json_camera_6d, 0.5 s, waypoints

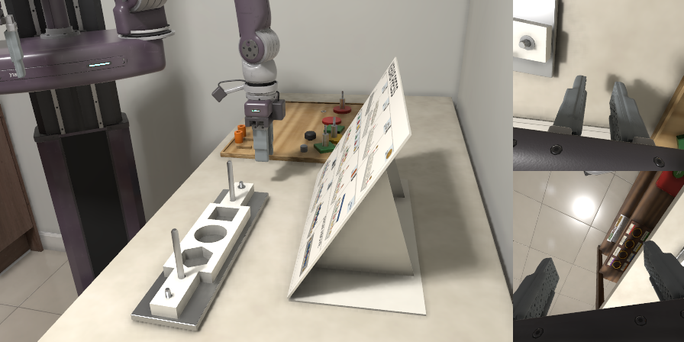R -439 -158 758, 5 90 42, 94 -19 29, 94. L 17 -40 1005, 5 91 41, 26 -41 87, 28. Base. Camera 465, -6 -90 -42
{"right": {"position": [-0.439, -0.158, 0.758], "rotation": [-0.346, -0.382, 0.857, 0.937, -0.193, 0.292], "gripper": 0.094}, "left": {"position": [0.017, -0.040, 1.005], "rotation": [-0.964, -0.063, 0.258, 0.260, -0.412, 0.873], "gripper": 0.028}, "base": [0.000, 0.000, 0.000]}

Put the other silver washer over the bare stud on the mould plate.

{"right": {"position": [-0.438, -0.158, 0.758], "rotation": [-0.346, -0.381, 0.857, 0.937, -0.193, 0.292], "gripper": 0.094}, "left": {"position": [0.105, -0.118, 1.166], "rotation": [-0.964, -0.061, 0.258, 0.259, -0.418, 0.870], "gripper": 0.028}, "base": [0.000, 0.000, 0.000]}
